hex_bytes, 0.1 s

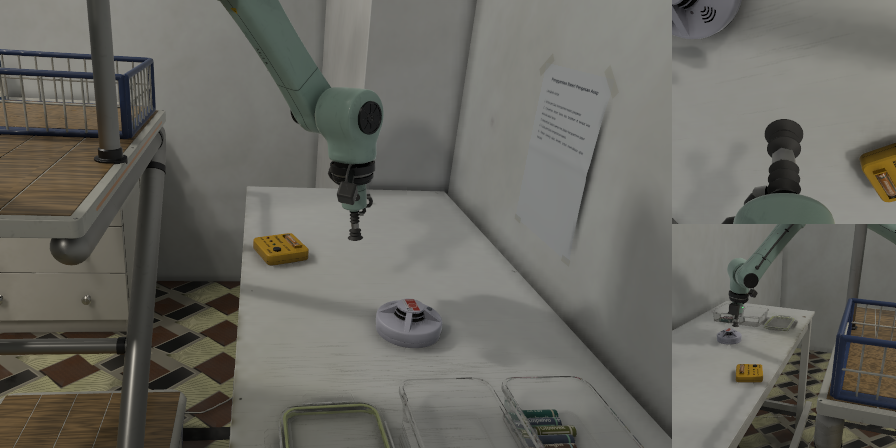R 57 360 840, 12 99 -2, -99 11 -12, 40. Camera 465, 3 37 93, 100 -7 0

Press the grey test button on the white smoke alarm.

8C87248288237C57ED000
